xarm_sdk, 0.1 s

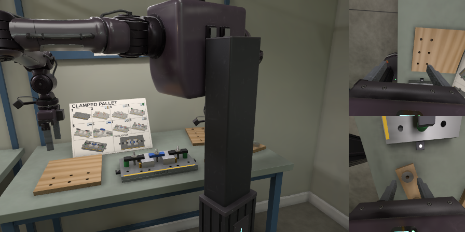R 161 -225 73, 0 0 -100, 93 -38 0, 52. L 346 410 227, 0 0 -100, 91 -40 0, 102. Base. Camera -537 547 525, 76 -59 -27, -62 -79 -2
right.set_servo_cartesian([161.3, -225.0, 73.0, 179.9, -0.1, 67.7])
right.set_gripper_position(400)
left.set_servo_cartesian([346.1, 409.8, 226.9, -179.9, -0.1, 66.1])
left.set_gripper_position(786)
base.move(0.0, 0.0, 0.0)

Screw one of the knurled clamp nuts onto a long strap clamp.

right.set_servo_cartesian([162.5, -224.4, 54.8, 180.0, -0.1, 67.7])
left.set_servo_cartesian([346.7, 409.9, 226.5, -179.9, -0.1, 66.1])
